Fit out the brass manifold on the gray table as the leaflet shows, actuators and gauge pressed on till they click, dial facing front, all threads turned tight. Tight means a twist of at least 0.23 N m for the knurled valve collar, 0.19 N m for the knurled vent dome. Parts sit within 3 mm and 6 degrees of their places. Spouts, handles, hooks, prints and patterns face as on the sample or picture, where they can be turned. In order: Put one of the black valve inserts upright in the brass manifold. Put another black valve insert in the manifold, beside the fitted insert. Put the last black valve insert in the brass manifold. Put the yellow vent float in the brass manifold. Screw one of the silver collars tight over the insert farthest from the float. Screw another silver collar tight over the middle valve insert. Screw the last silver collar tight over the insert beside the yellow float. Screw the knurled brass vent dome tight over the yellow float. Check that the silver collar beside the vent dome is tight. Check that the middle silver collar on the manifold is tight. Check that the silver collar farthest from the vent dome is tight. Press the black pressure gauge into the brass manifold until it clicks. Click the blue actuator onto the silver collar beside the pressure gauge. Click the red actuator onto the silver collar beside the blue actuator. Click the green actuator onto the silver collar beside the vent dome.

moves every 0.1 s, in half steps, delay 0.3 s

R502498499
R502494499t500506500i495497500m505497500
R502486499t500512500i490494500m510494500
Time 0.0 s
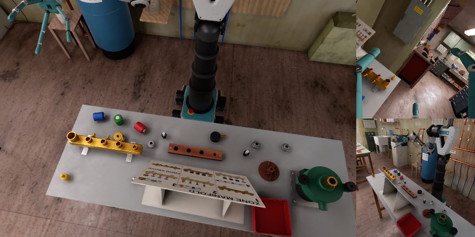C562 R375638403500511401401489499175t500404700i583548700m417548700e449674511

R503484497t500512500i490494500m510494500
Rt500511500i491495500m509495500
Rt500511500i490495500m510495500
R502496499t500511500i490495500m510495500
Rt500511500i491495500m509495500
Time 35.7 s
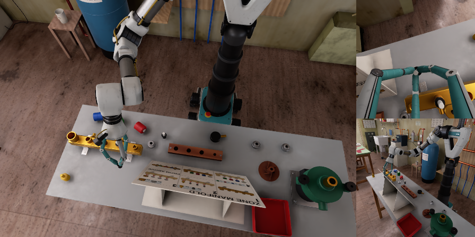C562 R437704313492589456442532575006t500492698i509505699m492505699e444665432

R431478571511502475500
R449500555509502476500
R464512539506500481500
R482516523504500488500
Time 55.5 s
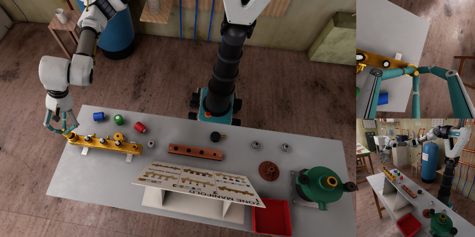C562 R385694340472593476409482537006t500490698i507505698m492505698e423639447

hold
R503496501
hold
hold
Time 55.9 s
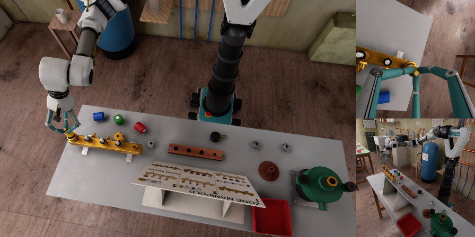C562 R385695340472593477409482537006t500490698i507505698m492505698e423639447

hold
hold
R502496499
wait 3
Rt500515494i484490492m517486491
R503500503
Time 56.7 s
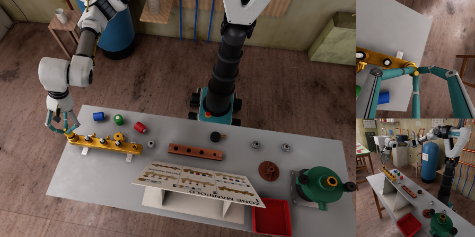C562 R385695340472593477409482537006t500490698i507505698m492505698e423639446

R501502502
R501508502499500498500
R499512503
R501518502
R501520504
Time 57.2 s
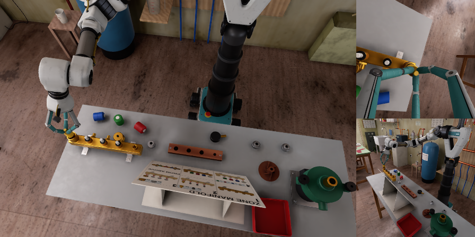C562 R384696340472593477409482537006t500490698i507505698m492505698e423640446

R503522503498500501500
R503524503
R503526501i485491493
R503526501
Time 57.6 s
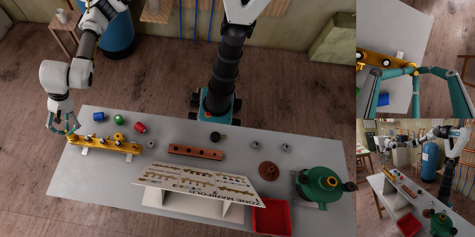C562 R384699340473593477409483537006t500490698i507505698m492505698e424641446

R503522501
R503516501
R503508501
hold
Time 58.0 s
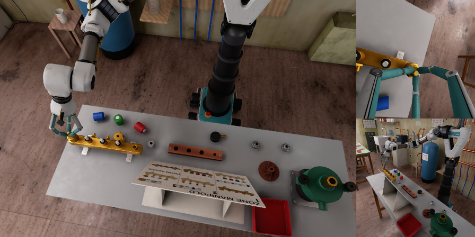C562 R384704340473593476409483537006t500490698i507505698m492505698e425643447

hold
hold
Rt500512496i489493496m513489494
Rt500504499i496498499m504496498
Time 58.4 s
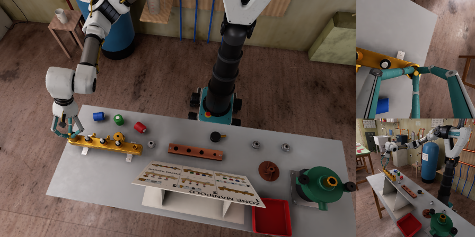C562 R384707340473593476409483537006t500490698i507505698m492505698e425644447

Rt500499500i501500500m499500500
Rt500499500i501500500m499501500
Rt500498500i501501500m499501500
Rt500498500i501501500m498501500
Rt500494500i505503500m495502500
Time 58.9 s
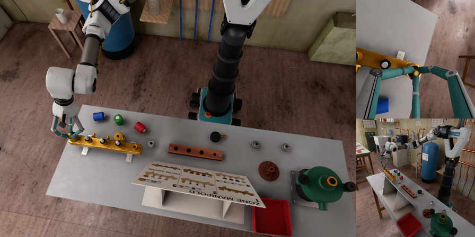C562 R384707340473593476409483537008t500489699i508506699m491506699e425644447

Rt500493500i506503500m493503500
Rt500491501i506502500m492504501
Rt500491502m492503502
Rt500491502m492503502
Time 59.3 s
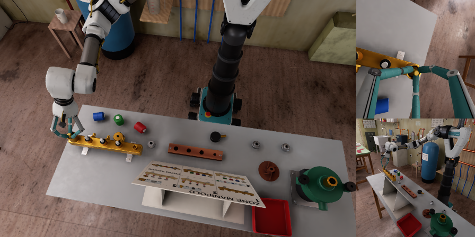C562 R384706340473593476409483537014t500486698i511508699m489507698e425644447

hold
R505500503500502500500t500494502i501500501m495503502
Rt500500501i496498499m503499500
Rt500506498i489494496m510495497
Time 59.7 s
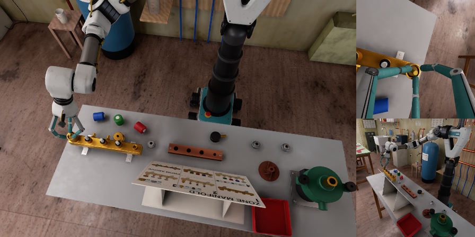C562 R384706340473593476409483537022t500483698i516509699m485508698e425644447

R507496502t500511497i484491494m515491495
R508486504t500496502i505503502m495502502
R516468511500496500500t500493503i509505504m491505503e487480513
R532456519501490504500t500491502i511506503m489506503
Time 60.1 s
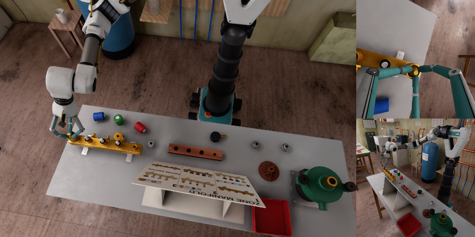C562 R384706340473593476409483538011t500486697i509505697m491505697e425644447

R552450531503482508500t500491500i509505501m491506501
R573450537502474512500t500490500i509505500m491505500
R599460543501466515500
R617472543501462516500
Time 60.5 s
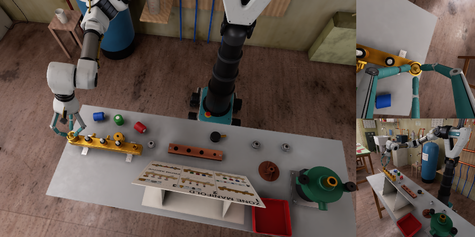C562 R388700343472593475408481533032t500478700i519511700m481511700e423640451

R631484539503458516500
R635492531502458514500e493468536
R637498520504456511500e497486518
R638498509507456508500e503506495
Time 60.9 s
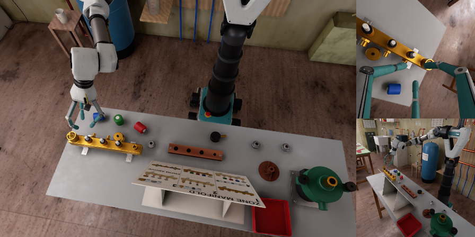C562 R407695349469590469405472513046t500471700i525515700m475514700e420632462

R638498497510456505500
R634498483513456502500
R628500473515456501500
R619504465518458498500
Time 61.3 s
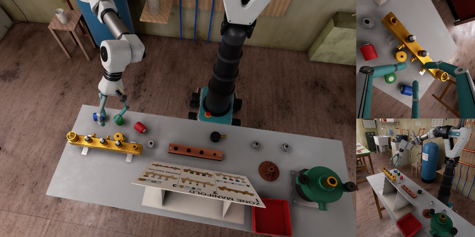C562 R427695351471589465407466490046t500471700i525515700m474514700e420631464

R603516462522460497500
R586530461525462494500
R563548467529464492500
R543562471530466490500
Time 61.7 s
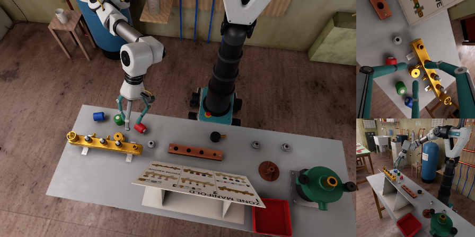C562 R450695347480592467413468463046t500471700i525515700m474514700e424642453

R527574474532468489500
R520580477532470487500
R517578480528474489500
R514570485522480491500
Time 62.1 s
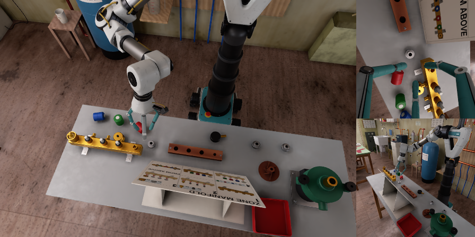C562 R461707341491598483424482438046t500471700i525515700m474514700e432652436

R511556490516486492500
R507542496509492497500
R504524499504496499500
hold
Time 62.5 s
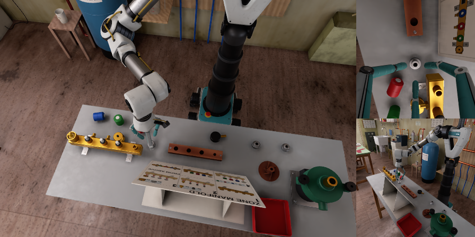C562 R464719339498600497431496427046t500471700i525515700m474514700e436654429

hold
R503498501
hold
R503500501
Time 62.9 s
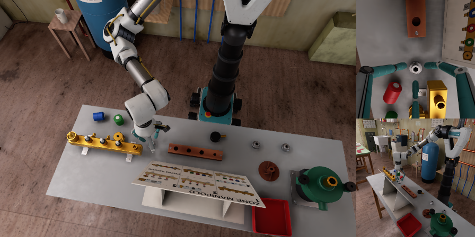C562 R464723338500600500433500425046t500471700i525515700m474514700e438656426

R503506501
R501514502
R501524502502498499500
R501532502t500503500i497498500m503499500
R503528501t500506500i495497500m505498500
R503520501i495497500
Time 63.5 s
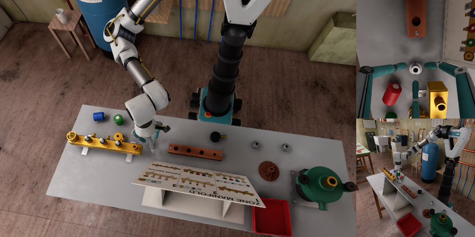C562 R464725338500600500433500425046t500471700i525515700m474514700e438657426

Rt500506500i495497500m505497500
R503502501498502501500t500506500i495497500m504497500
Rt500506500i495497500m504497500
R503498501500502500500t500502499i498499499m502499499
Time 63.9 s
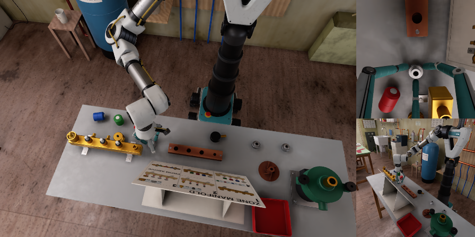C562 R464730339500600501434501425036t500476700i521512700m479513700e440658426

Rt500508497i490494496m510494496
Rt500514495i481489493m518489493
Rt500519493i476486490m523486491
R503496501t500518494
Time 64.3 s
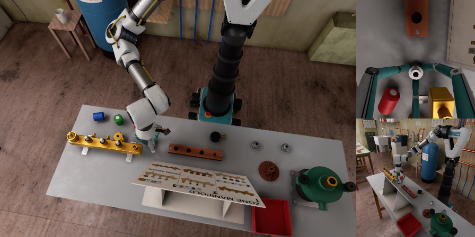C562 R464731339500600500433500425030t500480700i519511700m481511700e440658427

hold
hold
R503490501m523487491
R503482501
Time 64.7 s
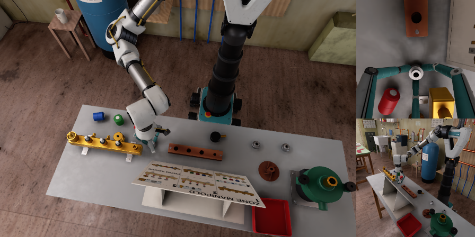C562 R464731339500600501433501426027t500482699i517510699m482511699e440658427

R499468504498498501500
R497456509494494502500
R490442520491488505500
R482434529488482508500
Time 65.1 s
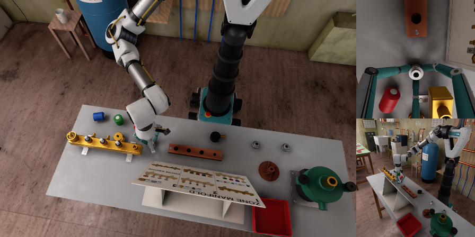C562 R464729338500600500433500426027t500482699i517510699m482511699e440658426

R471428539487474511500e445446556
R461428540485468511500
R449426536487462513500
R442428523491460511500
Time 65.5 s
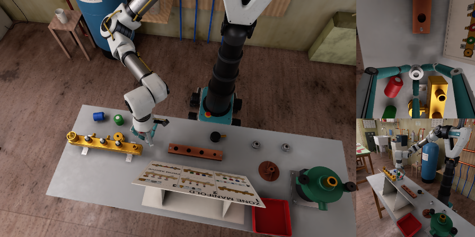C562 R462720341497600495439494421027t500482699i517510699m482511699e435654431

R435428502499458509500
R430432481506458504500
R430440460513458502500
R432454447516460499500
